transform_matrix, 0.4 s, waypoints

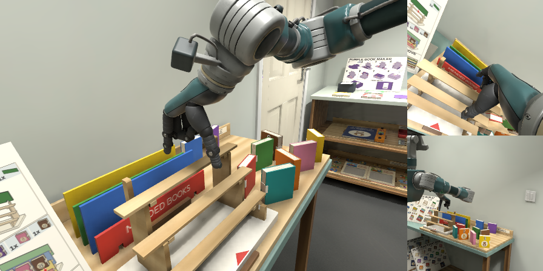R 474 70 206, 0 -2 -100, 100 1 0, 70, tips 16 -12 123, 16 101 125, 6 43 76, -10 41 66, -21 39 59. Base. Camera 219 344 373, 59 -74 -34, -79 -61 -5
matrix: -0.008 1.000 0.001 0.474 1.000 0.008 -0.022 0.070 -0.022 0.001 -1.000 0.206; gripper: 0.070; thumb: 0.016 -0.012 0.123; index: 0.016 0.101 0.125; middle: 0.006 0.043 0.076; ring: -0.010 0.041 0.066; little: -0.021 0.039 0.059
base: 0.000 0.000 0.000

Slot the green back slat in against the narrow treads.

matrix: -0.004 1.000 0.000 0.478 1.000 0.004 -0.021 0.070 -0.021 0.000 -1.000 0.217; gripper: 0.064; thumb: 0.015 -0.004 0.124; index: 0.015 0.098 0.125; middle: 0.006 0.044 0.074
